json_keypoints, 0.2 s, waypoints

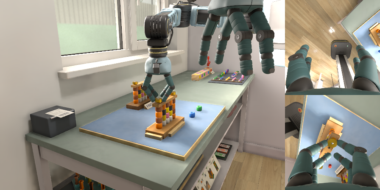R 477 -145 144, -3 -8 -100, 94 -35 0, 19, tips 19 -18 131, 19 18 131, -19 10 128, -19 -11 129. L 446 185 289, 0 0 -100, 0 -100 0, 112, tips 19 66 131, 19 -66 131, -19 -66 131, -19 66 131. Base. Camera 684 526 337, -21 -94 -26, -97 23 -4
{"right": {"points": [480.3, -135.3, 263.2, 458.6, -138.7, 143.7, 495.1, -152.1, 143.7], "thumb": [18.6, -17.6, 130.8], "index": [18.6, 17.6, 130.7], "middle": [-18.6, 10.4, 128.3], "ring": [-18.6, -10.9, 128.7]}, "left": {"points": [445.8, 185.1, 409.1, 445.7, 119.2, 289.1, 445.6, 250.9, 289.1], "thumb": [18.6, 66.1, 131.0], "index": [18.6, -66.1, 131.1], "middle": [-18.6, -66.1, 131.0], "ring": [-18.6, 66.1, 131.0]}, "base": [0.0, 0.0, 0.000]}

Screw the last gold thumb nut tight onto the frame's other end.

{"right": {"points": [477.3, -132.8, 262.6, 461.7, -129.3, 143.1, 475.5, -148.8, 143.1], "thumb": [18.7, -11.9, 129.0], "index": [18.6, 10.6, 128.0], "middle": [-18.6, 10.1, 128.2], "ring": [-18.6, -10.5, 128.5]}, "left": {"points": [446.2, 185.3, 408.8, 446.0, 119.4, 288.8, 446.0, 251.1, 288.8]}}
